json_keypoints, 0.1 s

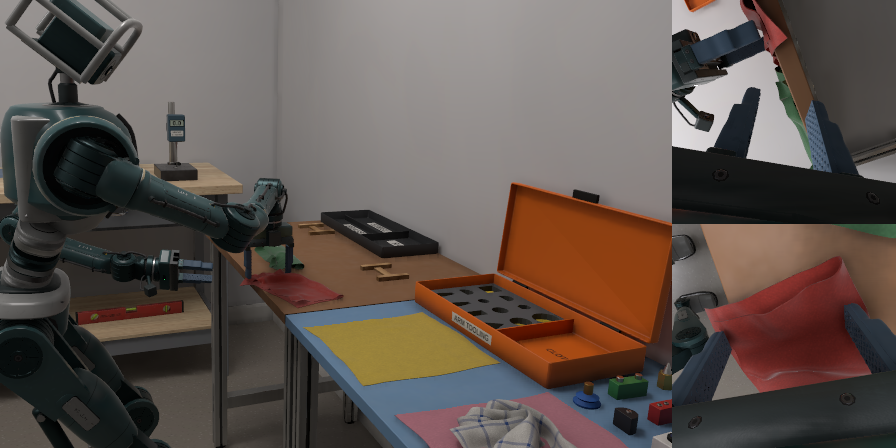R 481 62 20, 0 0 -100, 100 4 0, 95. L 342 137 5, 96 -26 -8, 8 57 -82, 40. Base. Camera 0 -1504 526, 38 90 -23, 92 -38 3
{"right": {"points": [480.9, 61.2, 140.0, 423.5, 59.4, 19.9, 538.7, 64.0, 20.1]}, "left": {"points": [226.2, 168.1, 15.5, 344.1, 154.0, -19.0, 339.2, 120.1, 30.0]}, "base": [0.0, 0.0, 0.000]}

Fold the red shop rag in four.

{"right": {"points": [482.5, 61.0, 153.3, 424.0, 59.4, 33.7, 539.3, 64.0, 32.9]}, "left": {"points": [226.1, 168.1, 15.6, 344.0, 154.0, -18.9, 339.2, 120.2, 30.2]}, "base": [0.1, 0.0, 0.000]}
